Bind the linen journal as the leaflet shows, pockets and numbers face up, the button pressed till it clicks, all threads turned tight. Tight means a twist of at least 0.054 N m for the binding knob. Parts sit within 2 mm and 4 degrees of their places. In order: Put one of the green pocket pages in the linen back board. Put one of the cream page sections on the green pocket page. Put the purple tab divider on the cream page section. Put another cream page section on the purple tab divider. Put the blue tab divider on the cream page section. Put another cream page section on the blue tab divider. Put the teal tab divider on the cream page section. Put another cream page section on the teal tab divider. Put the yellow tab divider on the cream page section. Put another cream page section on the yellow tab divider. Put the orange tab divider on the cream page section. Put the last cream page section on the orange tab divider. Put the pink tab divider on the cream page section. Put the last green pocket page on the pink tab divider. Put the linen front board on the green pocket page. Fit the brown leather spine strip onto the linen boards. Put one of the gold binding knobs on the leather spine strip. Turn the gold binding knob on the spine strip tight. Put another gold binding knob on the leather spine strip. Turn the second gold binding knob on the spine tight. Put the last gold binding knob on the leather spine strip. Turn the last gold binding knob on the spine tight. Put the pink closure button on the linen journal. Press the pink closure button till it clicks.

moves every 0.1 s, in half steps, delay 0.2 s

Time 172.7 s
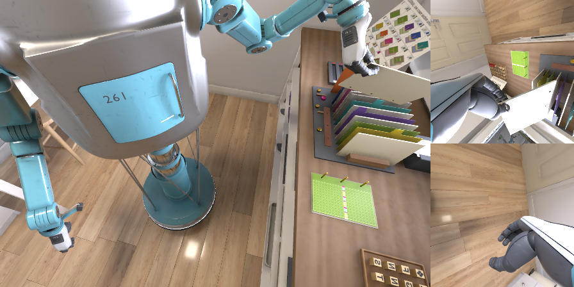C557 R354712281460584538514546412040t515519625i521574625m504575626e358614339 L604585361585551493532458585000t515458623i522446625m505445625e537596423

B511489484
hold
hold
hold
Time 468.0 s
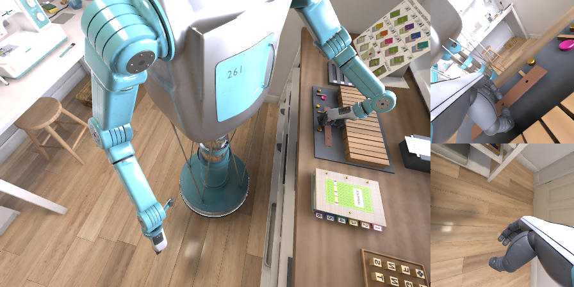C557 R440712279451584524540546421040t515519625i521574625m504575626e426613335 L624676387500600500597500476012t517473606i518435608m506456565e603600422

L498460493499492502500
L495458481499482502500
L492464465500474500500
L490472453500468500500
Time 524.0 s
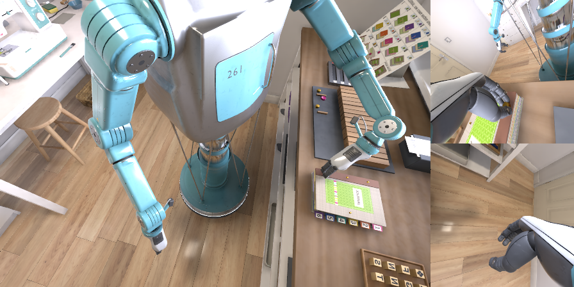C557 R440712279451584524540546421040t515519625i521574625m504575626e426613335 L602664327500600499594500535010t516465625i524441625m506439626e606594396

L498500496502608501500
L497498497502604501500t499491497m500506498
L498498499501572498500t500496499i500501499m500502499
Lt500499500i500499500m500499500
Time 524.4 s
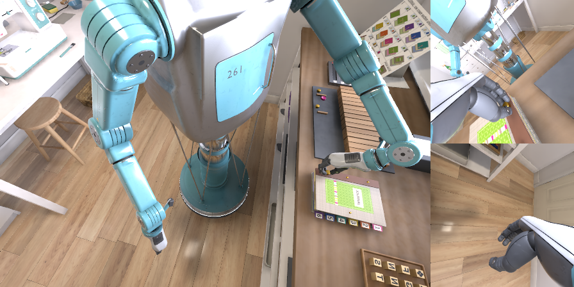C557 R440712279451584524540546421040t515519625i521574625m504575626e426613335 L602664326499600499594500467010t516465625i524441625m507440625e601589376

L498500499501472498500t500501500i500498500m500498500e519500521
L498500499501422498500t500501500i500498500m500498500
L499500502500398500500t500502500i500498500m500498500
L500500503499394502500t500502500i500498500m500498500
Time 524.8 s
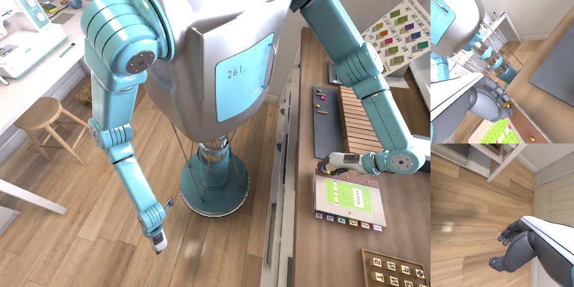C557 R440712279451584524540546421040t515519625i521574625m504575626e426613335 L602664326501600500596499472014t516467625i524439625m507438626e601588375

L500500503499392502500t500502499
L499498502499392502500e520520617
L499498502499392502500m500501500
L499500502497392500500
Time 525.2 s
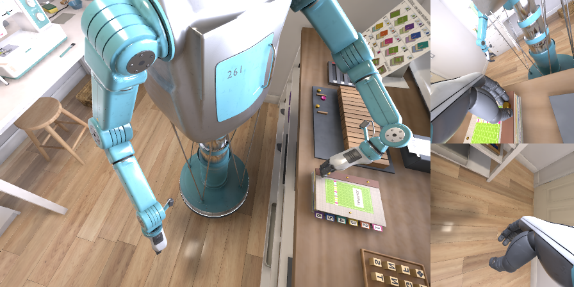C557 R440712279451584524540546421040t515519625i521574625m504575626e426613335 L602664326501600501591499540018t516469625i524437625m507436626e607593394

L497500500497398500500t499500500e477530585
L498498499497404500500
L500500500498406499500e452542549
L500500497498404499500
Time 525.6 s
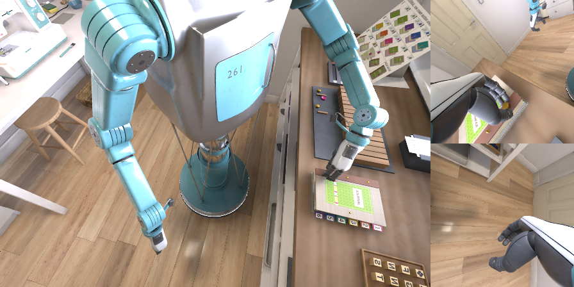C557 R440712279451584524540546421040t515519625i521574625m504575626e426613334 L601664327500600501529499596018t515470624i524437625m507437626e605599418

L498500496498400499500
L500498497498396499500
L503498500500392497500
L503500500500390497500
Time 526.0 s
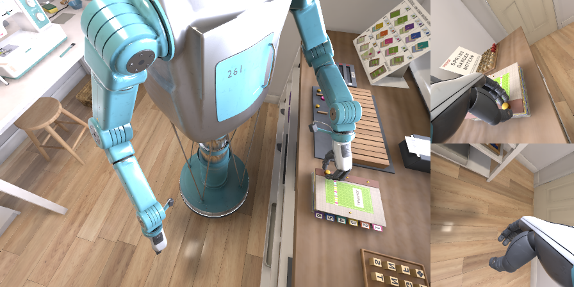C557 R440712279451584524540546421040t515519625i521574625m504575626e426613334 L601664326499600500467499594018t515470624i524437625m507437626e594607422

L500500500500410497500
L500500503503452497500
hold
L502502501501498498500
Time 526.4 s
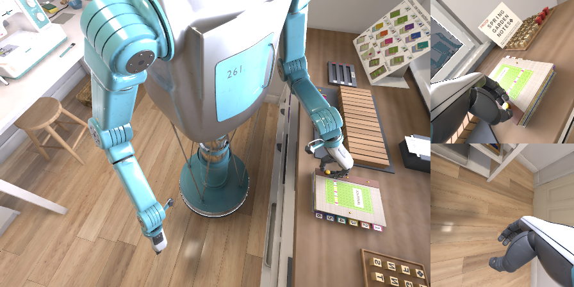C557 R439712279451584524540546421040t515519625i521574625m504575626e426613334 L601664326499600500414500550018t515470624i524437625m507436626e570619412

hold
L498500499500498500500t500496500i500505500m499506499
L500500500500494500500
Lt500496500i500505500m500501500
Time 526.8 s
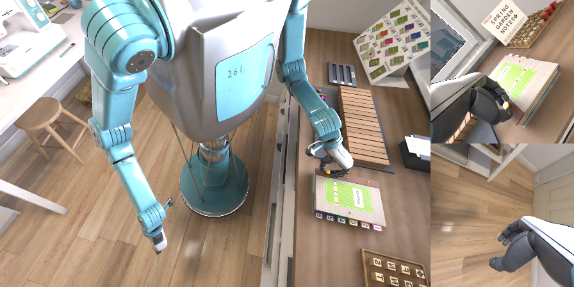C557 R440712279451584524540546421040t515519625i521574625m504575626e426613334 L601664326500600500413500549018t515470624i524437625m507437626e570619412

L500500500t501500500i499501500m500501500
L500500500500520500500t500496499i499502499m500503499
L500500500500562500500t501494498i499503499m500505498e563480543
L500500500500594500500t500494498m500504498
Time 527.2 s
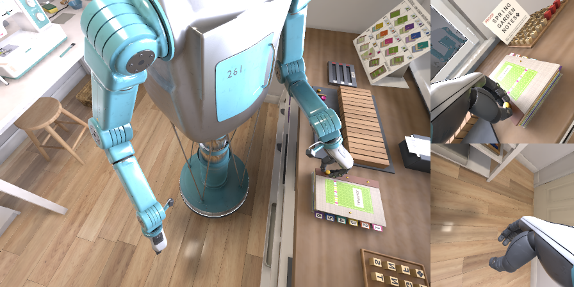C557 R440712279451584524540546421040t515519625i521574625m504575626e426613334 L601664326500600500415500552013t515467624i524440626m506439626e571619412

L500500500500606500500
L499500502500608503500t500494499
L499500502500606503500t500493498i499503499
L500500503500600503500t500492498i499504499m500504499
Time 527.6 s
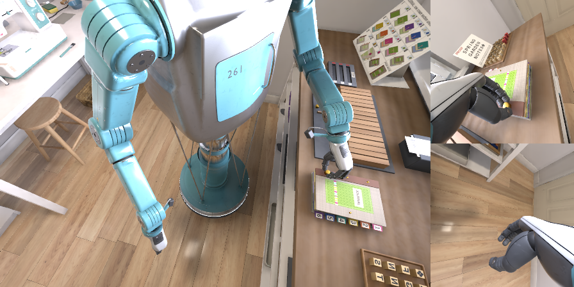C557 R440712280451584524540546421040t515519625i521574625m504575626e426613335 L601664326501600501463500593011t515467624i524441625m506440625e586612421

L502500501499596502500t499493498
L503500500499594502500m500505498
L503500500500596503500t497494498
L500500500502600501500
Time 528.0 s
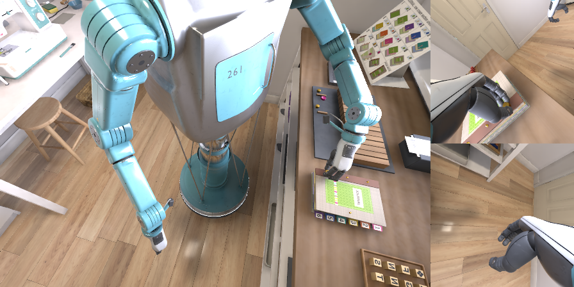C557 R440712279451584524540546421040t515519625i521574625m504575626e426613334 L602664326501600500544499590010t518466624i524440626m506441625e607597415

L500500500500604500500
L500500500500608500500t496494498i499505498m500502499
L498498499500608500500
L498498499500608500500
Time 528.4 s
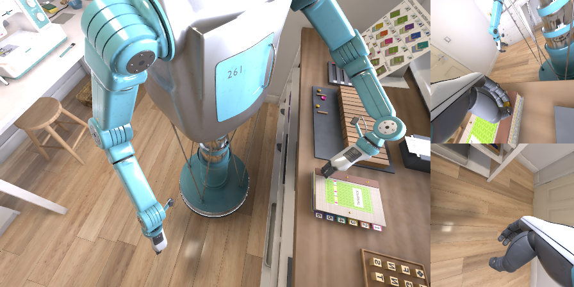C557 R440712279451584524540546421040t515519625i521574625m504575626e426613334 L602664326501600500590500544010t517466624i524439626m506443624e608594401

L500500500503608500500
L500498500501602498500t499494498m501500500
L500498500501570498500t500498499i500502499m500500501
Lt501500500i500499500m500499500
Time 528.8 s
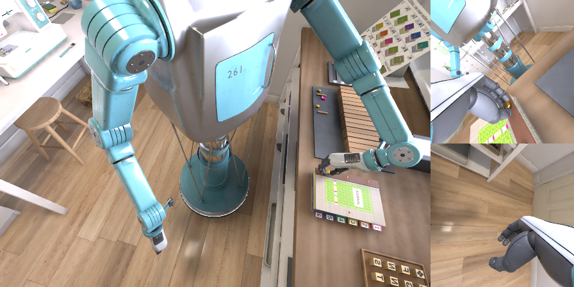C557 R440712279451584524540546421040t515519625i521574625m504575626e426613335 L602664326499600499594501466010t514466624i524439626m506443624e601589376

L502500501501474498500t501501500i500499500e519500521
L502502501501430498500t501502500i500498500m500498499
L502502501500410500500m500498500
L502502501498408499500
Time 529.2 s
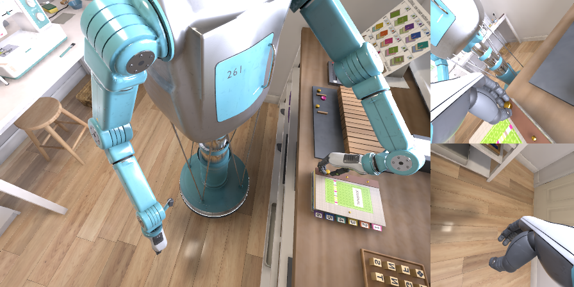C557 R440712279451584524540546421040t515519625i521574625m504575626e426613335 L602664326500600500592500461013t514468624i524438626m506441624e598586369

L502500501499438502500
L500498500499474502500
hold
hold
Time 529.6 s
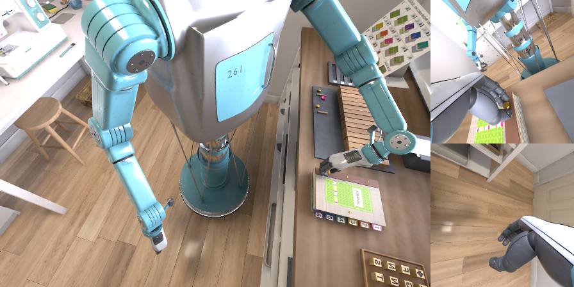C557 R440712280451584524540546421040t515519625i521574625m504575626e426613335 L602664326500600500599500513016t515469624i524437626m506439625e606591387

L500502503500496500500t500499501i500503500m500501501
L500502503500494500500t500497501i500506500m500503501
Lt500496501m500504501
L500500500t500494500i500506500m500500499
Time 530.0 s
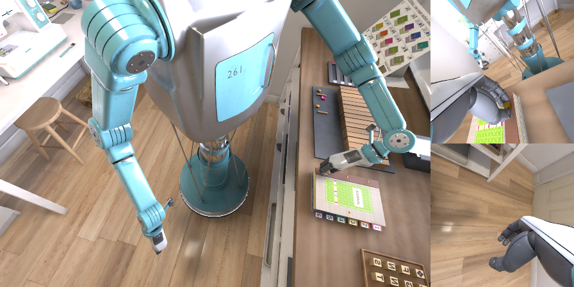C557 R440712279451584524540546421040t515519625i521574625m504575626e426613335 L602664326500600500599500515014t515468625i524439626m506440626e606592389

Lt501493498i499503499m500503498
Lt501487495i498506497m500506497
Lt502485494i498507496m500508497
Lt502488496i499506498m500506498
Li499506498
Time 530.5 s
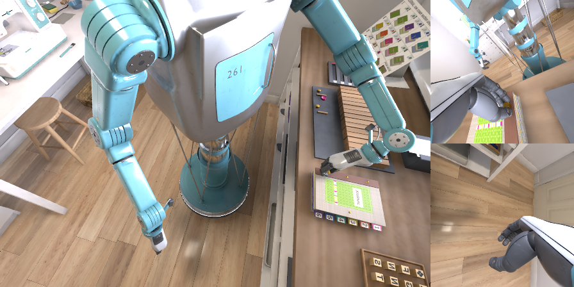C557 R440712279451584524540546421040t515519625i521574625m504575626e426613335 L602664326500600500599500516010t515466624i524441625m507442625e606592389

hold
L500498500500504500500t502488496i499507498
L500500500500528500500t502487496m499506497
L500500500500552500500
L500500500500564500500
L500500500500566500500t500486495i498508497
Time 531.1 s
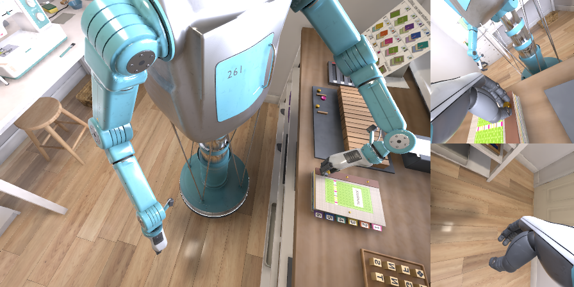C557 R440712280451584524540546421040t515519625i521574625m504575626e426613335 L602664326500600500600500501010t516466624i524441626m506442625e604590382

L500498500501568498500
L500498500501562498500t497485495i498509497
L498498499500538500500i498510496m500505498
L500498500500514500500
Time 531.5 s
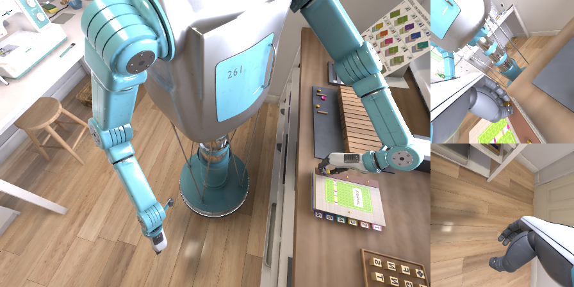C557 R440712279451584524540546421040t515519625i521574625m504575626e426613335 L602665326500600500591500459009t519465624i524440626m506443624e599587371

Li498511496m500503499
hold
Lt497488496i498508497m500502499
L500500500500504500500t499496499i499503499m500501499
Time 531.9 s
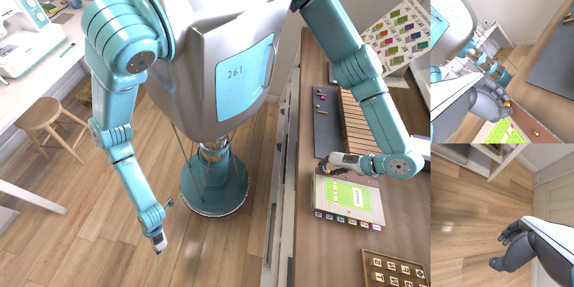C557 R440712279451584524540546421040t515519625i521574625m504575626e426613335 L602664326500600500583500444008t518465624i525440626m506444624e596586367

L500500500500500500500t500501500i500499500m500499500
L500500500500464500500t500502500i500499500m500499500e524504530
L500500500500424500500t500502500i500499500m500498500
L500500503500404500500t500502500i500498500m500497500
L500500503500406500500
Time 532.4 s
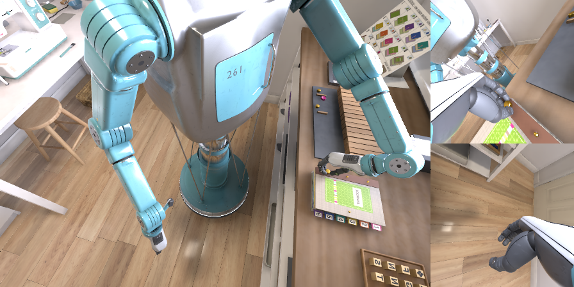C557 R439712279451584524540546421040t515519625i521574625m504575626e426613335 L602664326500600500588500453012t518467624i525437626m505443624e598586369

L499498502499440502500i500499500
hold
hold
hold
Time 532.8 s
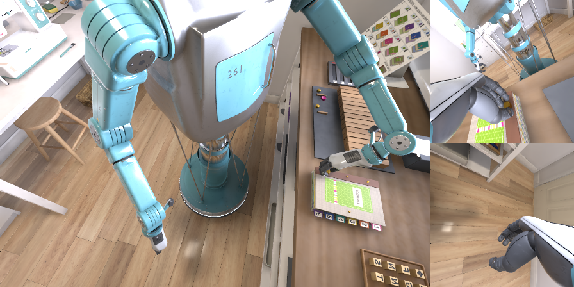C557 R440712280451584524540546421040t515519625i521574625m504575626e426613335 L602664327500600500599500512016t518469624i524436626m505441624e606591388

L500500503500496500500t497500500i499505500m501501501
L501500506500492500500i499507500m501503501
Li500507500
L502500501500500500500i500507499m500499500
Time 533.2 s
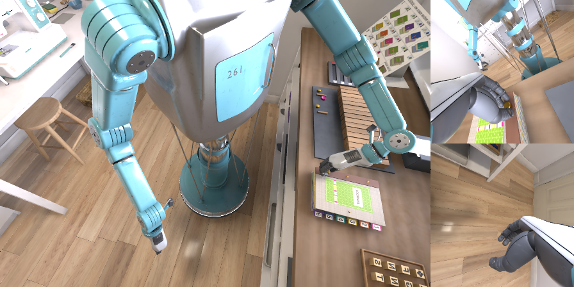C557 R440712279451584524540546421040t515519625i521574625m504575626e426613334 L602664327500600500599500513016t518470625i524437626m506441625e606592388

Lt500497499i500503499m500502499
Lt500490498i499505498m500505498
Lt501484496i498508497m500508497
Lt501483495i498509496m499509496
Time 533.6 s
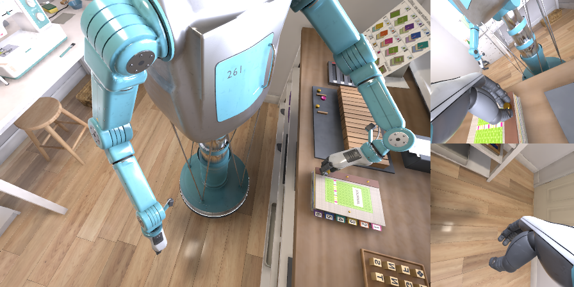C557 R439712279451584524540546421040t515519625i521574625m504575626e426613335 L602664327500600500599500515011t516468624i524442626m506442625e606592389

Lt501485495
Lt500490497i498507497m499506497
L500500500500504500500
L500500500500528500500
L500500500500554500500i498507498
L500500500500564500500
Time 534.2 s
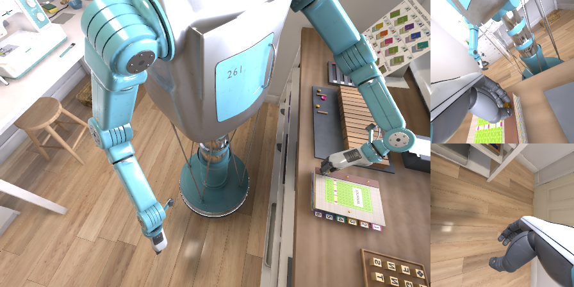C557 R440712279451584524540546421040t515519625i521574625m504575626e426613335 L602664327500600500599500511010t516467624i524443625m506442625e606592389

L500500500500566500500
L500500500501566498500
L501500498501562498500t497488496i498509497
L501500498500540500500t496486495i498510496
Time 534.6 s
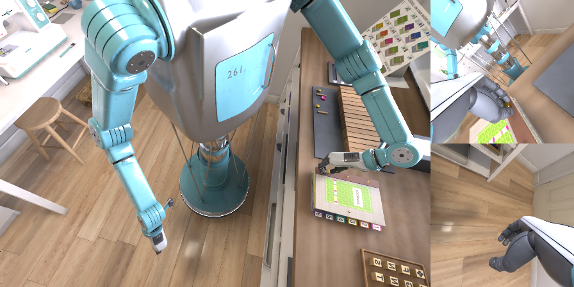C557 R440712279451584524540546421040t515519625i521574625m504575626e426613335 L602664327500600500591500459009t518467624i524442626m505444624e600588372

Lt496485495i498512496m501504499
L502500501
hold
Lt497486495
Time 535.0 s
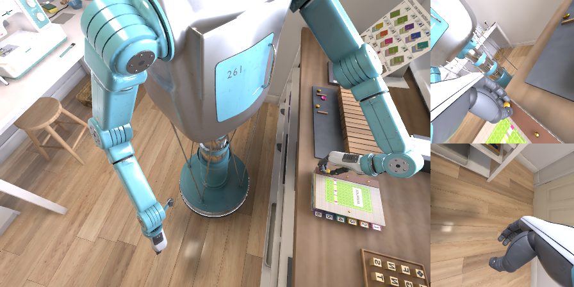C557 R440712279451584524540546421040t515519625i521574625m504575626e426613335 L602664327500600500582500443009t517466624i524441626m506445624e596586367

Lt497489496i498509496m500503498
L500500500501504498500t499496499i499503499m500501499
L500500500501502498500t501500500i500499500m500499500
L502500501500464500500t500501500i500499500m500498500e524502530
L502500501499422502500t500502500i500498500m500498500
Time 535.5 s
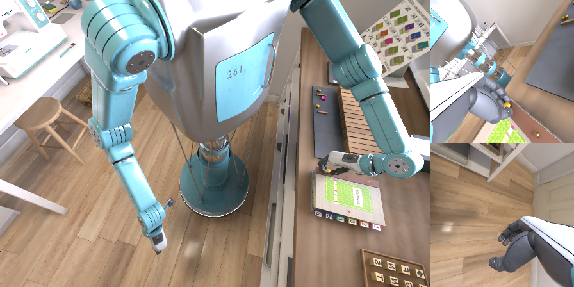C557 R440712279451584524540546421040t515519625i521574625m504575626e426613335 L602664327500600500582500443011t518468624i524440626m506444624e596586367

L500500503499404502500i500498500m500497500
L500500503500406500500t500503500i500497500m500497500
L499498502499440502500t500502500m500497500
L498498499499478502500t500501500
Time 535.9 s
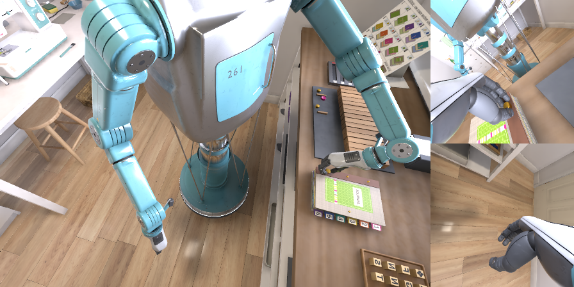C557 R440712280451584524540546421040t515519625i521574625m504575626e426613334 L602664327501600501600499502016t517470624i525438626m506440625e605590385

Lt500498500
Lt499498500i499499500m500498501
Lt498497500i499506499m500501501
L502502501500496500500t498495500i499508499m500504500
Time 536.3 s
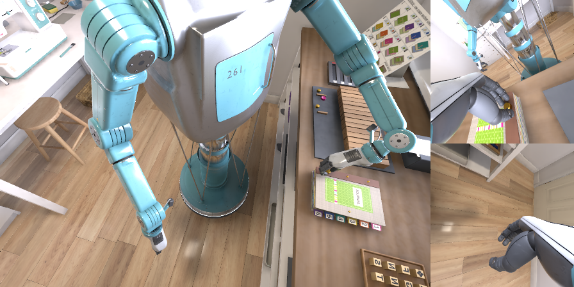C557 R440712279451584524540546421040t515519625i521574625m504575626e426613334 L602664327500600500599500511018t517470624i524436626m506438625e606591388

L502502501500492500500t499499500m500505500
Li500502500m500505500
L500500500500500500500t500495499i500502499m500501499
L500500500500502500500t501488497i499505498m500503498
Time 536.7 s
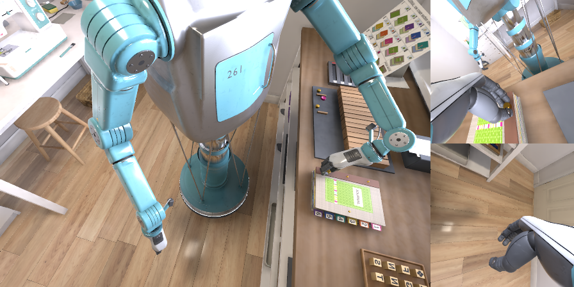C557 R440712279451584524540546421040t515519625i521574625m504575626e426613335 L602664327500600500599500515013t516469625i524441626m506441626e606591389

Lt501483495i498508497m500505497
L500500500t501487496i499506498
Li499507498
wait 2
L500500500500528500500
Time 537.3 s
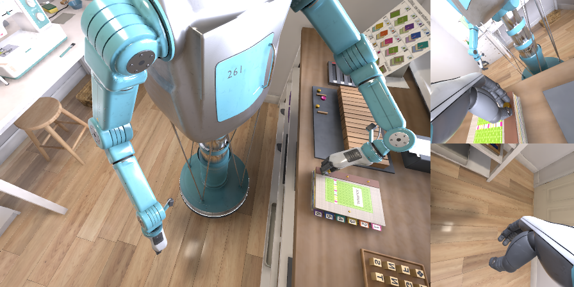C557 R440712279451584524540546421040t515519625i521574625m504575626e426613335 L602664327500600500599500514010t516467624i524442626m507441625e606591389

L500500500500556500500
L500500497500566500500
L498500499500566500500
L500500500500566500500t498486496i498508497
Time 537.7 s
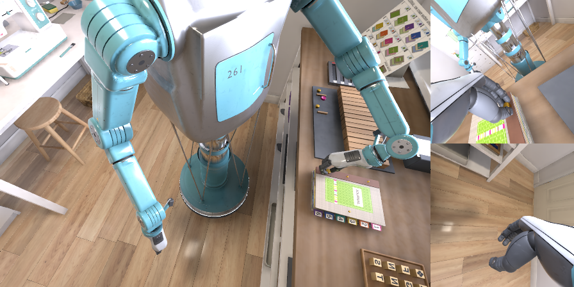C557 R440712279451584524540546421040t515519625i521574625m504575626e426613335 L602664327500600500599500487010t518467624i524442626m507442625e604590383

L500500500501562498500t497484495i498509497m499504498
L500498500501540498500t496483494i498510496m499505498
Lt495484494
Lt494484494
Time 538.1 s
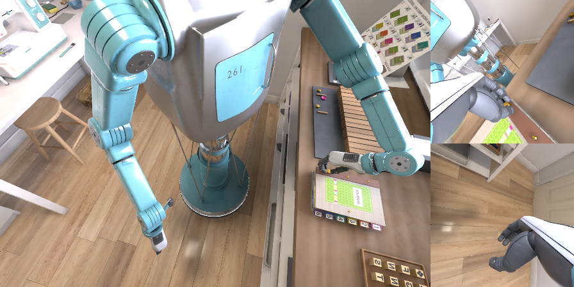C557 R440712279451584524540546421040t515519625i521574625m504575626e426613335 L602664327500600500583500445008t520466624i524442626m506443624e597587369

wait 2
Lt493485495
Lt496492498i499505499m500503499
Lt501500500i500501500m500501500
Lt500501500i500499500m500499500
Lt500501500i500498500m500498500
Lt499502500m500497500
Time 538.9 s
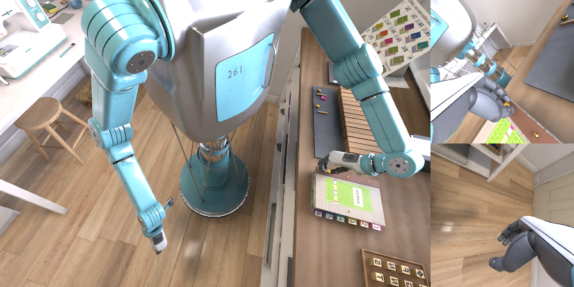C557 R440712279451584524540546421040t515519625i521574625m504575626e426613335 L602664327500600500582500443009t521467625i525442626m505443625e597586367

Li500497500m500497500
Lt497508499i499491499m500491500
Lt496507499i499492499m501492500
Lt496505500
Lt497501500m501497500
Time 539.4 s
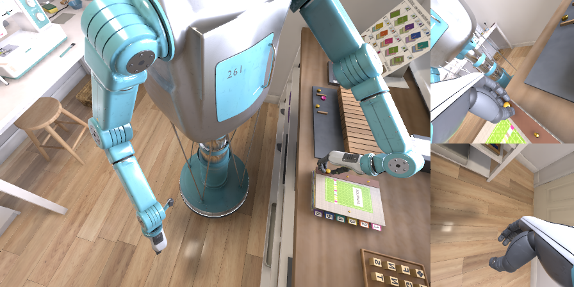C557 R440712279451584524540546421040t515519625i521574625m504575626e426613334 L602664327500600500582500443021t520472624i525435625m505436625e596586367

L500494500
L500484500t499500500
L500476500t499500500e521490515
L500476500
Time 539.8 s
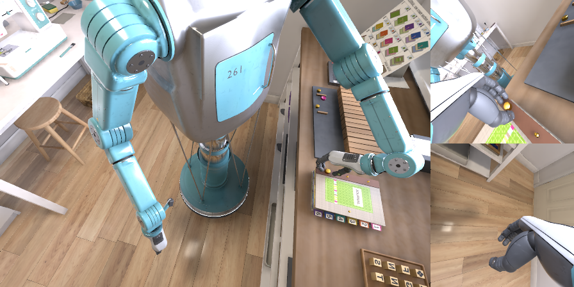C557 R440712279451584524540546421040t515519625i521574625m504575626e426613335 L602664327500600500582500443028t516475624i524432625m506432625e597586368

L500482500500478500500
L500492500500436500500
L502500501500408500500
L502500501499398502500
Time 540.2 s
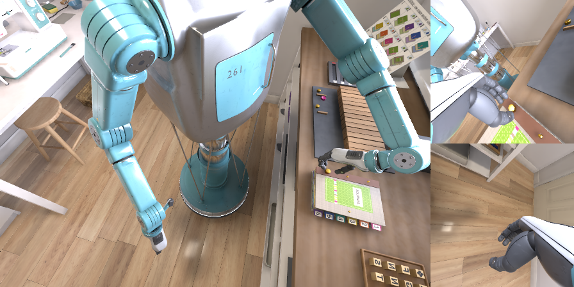C557 R440712279451584524540546421040t515519625i521574625m504575626e426613335 L602659327500600500585500448029t515475624i524432625m506432625e601585372

L500500500499396502500e532520609
L500500500499396502500
L500500500499396502500
L502500501497396500500
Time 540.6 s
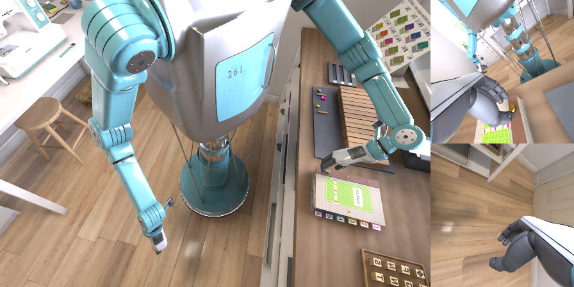C557 R440712279451584524540546421040t515519625i521574625m504575626e426613334 L602659327501600501598499518029t515475624i524431625m506432625e609590392

L499500502497396500500
L496500499499398502500e472532578
L498500499497420500500e459546554
L501500498497460500500
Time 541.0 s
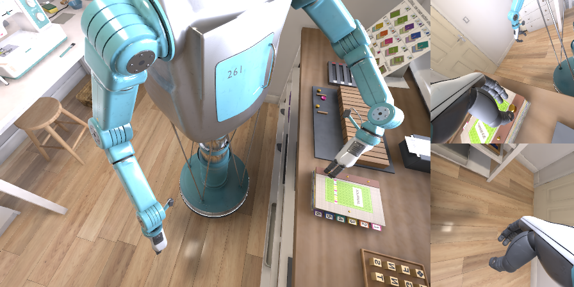C557 R440712279451584524540546421040t515519625i521574625m504575626e426613334 L602659327500600501550499587029t515475624i524431625m506432625e609594416

L501500498
hold
hold
hold
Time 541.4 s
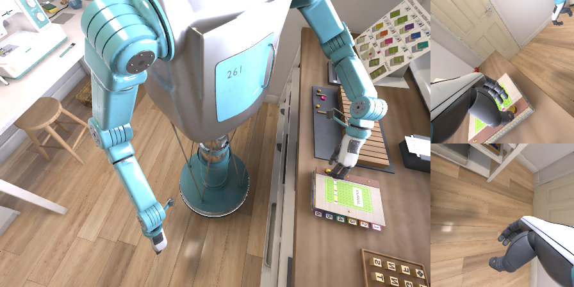C557 R440712279451584524540546421040t515519625i521574625m504575626e426613335 L602659327500600500525500597029t515475624i524431625m506432625e605598420

L503494518501490498500
L507488539501480498500
L512490559500472500500
L516492569500466500500
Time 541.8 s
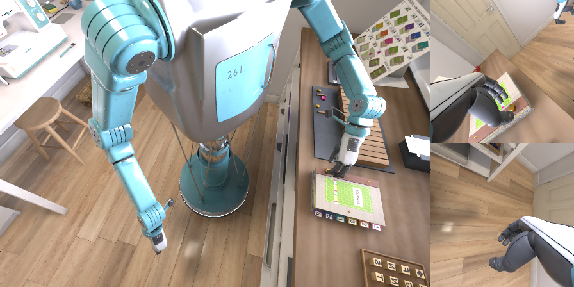C557 R440712279451584524540546421040t515519625i521574625m504575626e426613335 L603657331500600500518500598029t515475624i524431625m506432625e605597425

L516496575500464500500
L516498575500464500500
L516500578500464500500
L516502578500464500500
